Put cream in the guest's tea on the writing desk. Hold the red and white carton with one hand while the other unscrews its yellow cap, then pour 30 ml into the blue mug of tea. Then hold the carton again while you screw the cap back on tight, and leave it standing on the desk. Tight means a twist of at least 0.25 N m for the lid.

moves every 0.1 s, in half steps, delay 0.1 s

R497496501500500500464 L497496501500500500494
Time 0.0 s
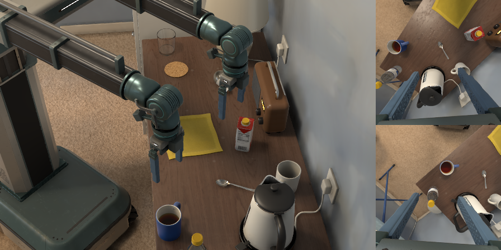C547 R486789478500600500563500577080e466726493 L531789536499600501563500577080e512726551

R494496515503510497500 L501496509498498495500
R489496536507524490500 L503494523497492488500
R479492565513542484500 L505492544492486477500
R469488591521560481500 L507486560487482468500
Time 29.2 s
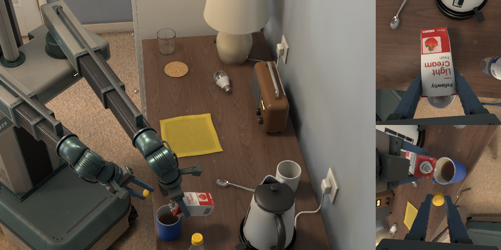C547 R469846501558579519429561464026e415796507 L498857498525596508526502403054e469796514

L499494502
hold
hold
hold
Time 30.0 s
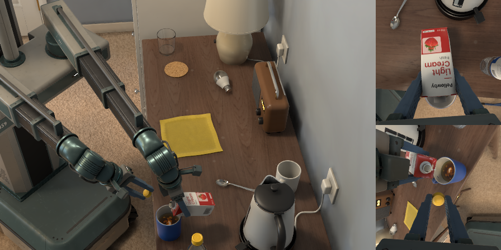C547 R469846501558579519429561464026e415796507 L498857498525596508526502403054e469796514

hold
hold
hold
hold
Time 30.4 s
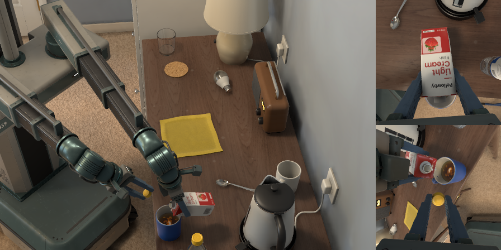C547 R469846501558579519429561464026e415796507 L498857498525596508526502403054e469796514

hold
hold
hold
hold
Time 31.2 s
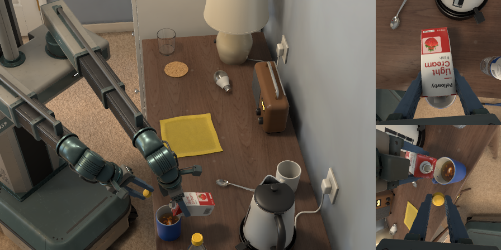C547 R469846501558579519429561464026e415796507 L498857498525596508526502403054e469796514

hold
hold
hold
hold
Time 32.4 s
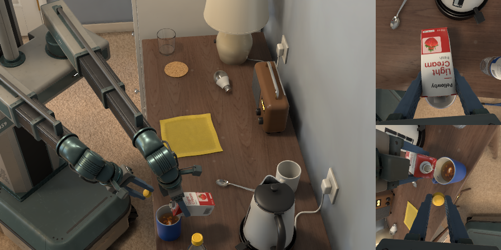C547 R469846501558579519429561464026e415796507 L498857498525596508526502403054e469796514

hold
hold
hold
hold
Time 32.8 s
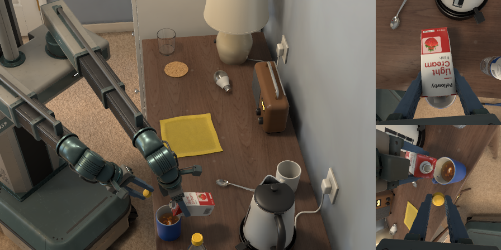C547 R469846501558579519429561464026e415796507 L498857498525596508526502403054e469796514

hold
hold
hold
hold
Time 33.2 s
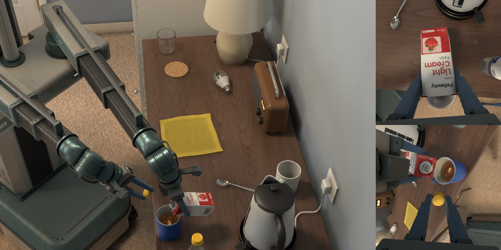C547 R469846501558579519429561464026e415796507 L498857498525596508526502403054e469796514

hold
hold
hold
hold
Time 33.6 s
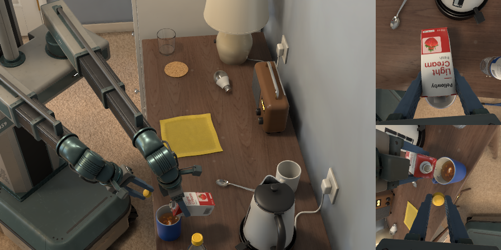C547 R469846501558579519429561464026e415796507 L498857498525596508526502403054e469796514

hold
hold
hold
hold
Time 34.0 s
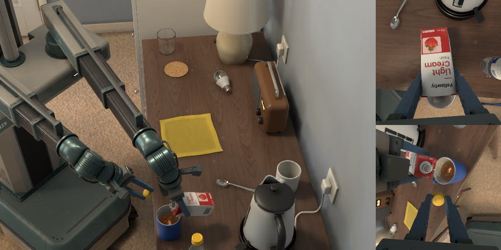C547 R469846501558579519429561464026e415796507 L498857498525596508526502403054e469796514

hold
hold
hold
hold
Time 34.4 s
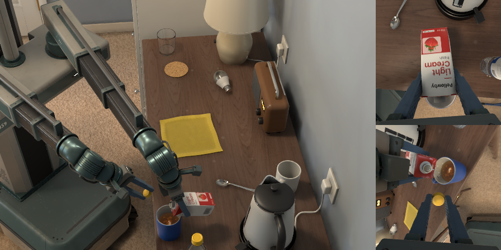C547 R469846501558579519429561464026e415796507 L498857498525596508526502403054e469796514

hold
hold
hold
hold
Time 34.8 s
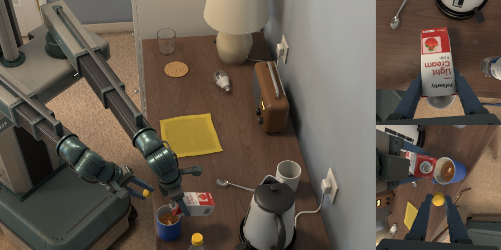C547 R469846501558579519429561464026e415796507 L498857498525596508526502403054e469796514

hold
hold
hold
hold
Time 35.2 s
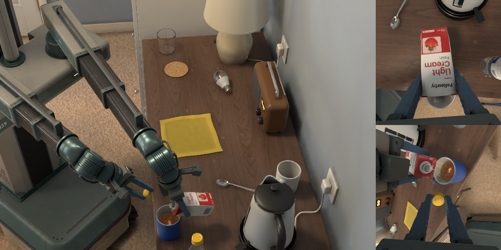C547 R469846501558579519429561464026e415796507 L498857498525596508526502403054e469796514

hold
hold
hold
hold
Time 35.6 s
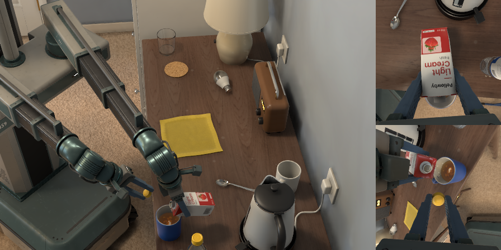C547 R469846501558579519429561464026e415796507 L498857498525596508526502403054e469796514

hold
hold
R488502497497500503500 L503490503501500492500
R478506490493500506500 L505484504504500486500
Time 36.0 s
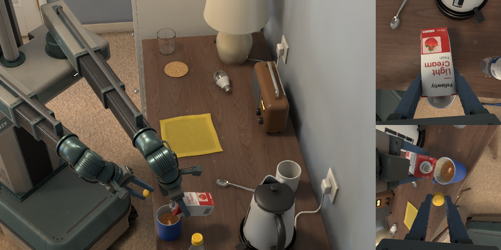C547 R469846501558579519429560464026e415796507 L498857498525596508526502403054e469796514

R478506490493500506500 L503484503504500486500
R485504494496500505500 L502488501502500490500
R492502499 L502492501
R496500500499500502500
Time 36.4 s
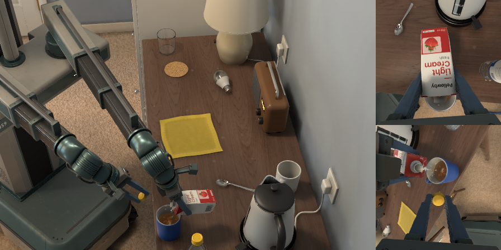C547 R465848499555582516426556462026e414796507 L499855498534594510526501403054e465796514

L499494502501500498500
R499498502
R497498501498500499500 L499494502
L500494504499500497500
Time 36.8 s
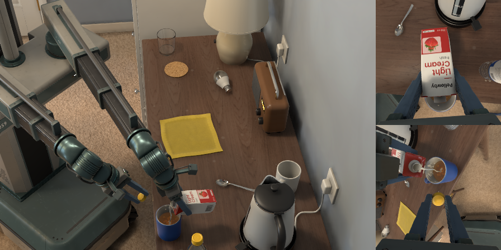C547 R465848499554583515426555462026e414796508 L499855498534593511526502403054e465796513

hold
R501496503 L497496501500500500500
R520486513508500492500 L494506499498500514500
R540476524514500487500 L489514500494500530500
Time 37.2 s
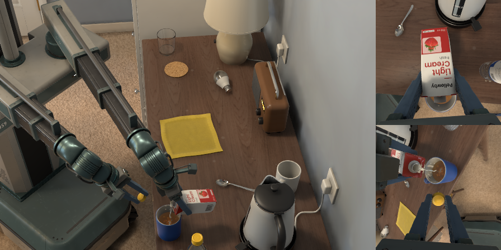C547 R465848499555582515427556462026e413796508 L499855498534594510526502403054e465796514

R534478521511500490500 L497516501490500537500
R517486512505500493500 L506510502490500537500
L513504506492500529500
L517498507493500521500
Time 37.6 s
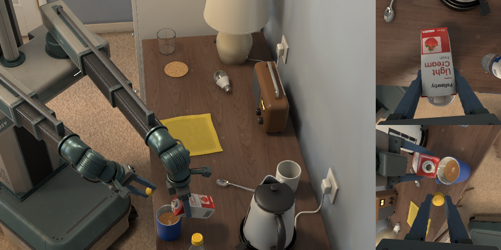C547 R471845503560578521430563466026e416796507 L499859498508600504525502403054e477796516

L511496505497500512500
hold
hold
hold
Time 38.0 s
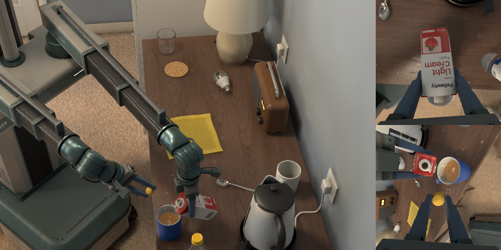C547 R471845503560577521430563466026e416796507 L501859499500600502525502403054e485796518

hold
hold
hold
hold
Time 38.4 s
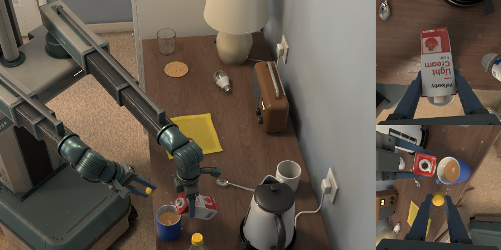C547 R471845503560577521430563466026e416796507 L501859499501600502525502403054e485796518

hold
hold
hold
hold
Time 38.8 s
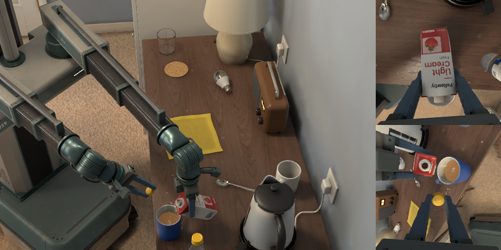C547 R471845503560577521430563466026e416796507 L501859499501600502525502403054e485796518

hold
hold
hold
L489494500503500488500
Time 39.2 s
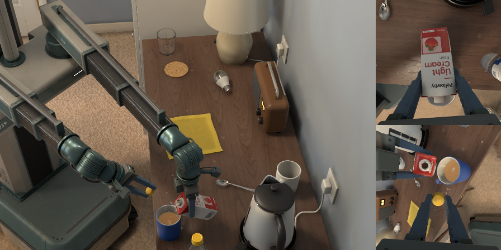C547 R471845503560577521430563466026e416796507 L501859499501600502525502403054e485796518

L479492498507500475500
R494498499 L477486497507500468500
R488502497497500503500 L489484500507500468500
R476510490492500508500 L501480503507500468500
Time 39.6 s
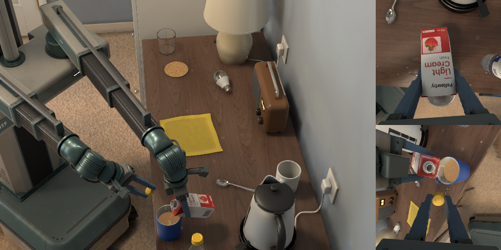C547 R470845502559578520430562465026e416796507 L498858498520598507526502403054e472796515

R464516482488500512500 L507478503506500470500
R468512484490500509500 L506480502505500478500
R482506492493500506500 L504486502503500488500
R493502497
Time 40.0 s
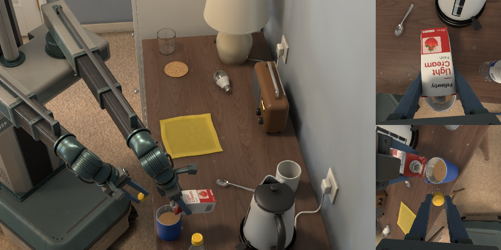C547 R465848499554583515426556461026e413796508 L499855498535593511526502403054e465796514

L501494503
R497498501 L499494502501500498500
R501496503 L497496503500500500500
R520486515508500492500 L493506501496500514500
